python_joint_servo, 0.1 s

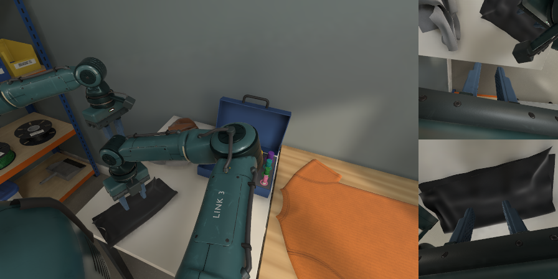R joints 97 -2 -108 96 95 -72 30, 346 85 47, 1 -1 -100, 92 -40 1, 48. L joints 87 47 -73 105 95 -101 -37, 444 191 185, 0 -9 -100, -99 11 -1, 26. Torso joints 364. Base. Camera 78 -235 605, 73 24 -64, 35 -93 5
right.servo_j([1.696, -0.042, -1.888, 1.679, 1.661, -1.250, 0.527])
right.gripper.move(0.048)
left.servo_j([1.526, 0.827, -1.277, 1.839, 1.660, -1.759, -0.653])
left.gripper.move(0.026)
torso.move(0.364)
base.move(0.000, 0.000, 0.000)

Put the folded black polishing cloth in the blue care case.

right.servo_j([1.665, -0.053, -1.912, 1.664, 1.633, -1.230, 0.530])
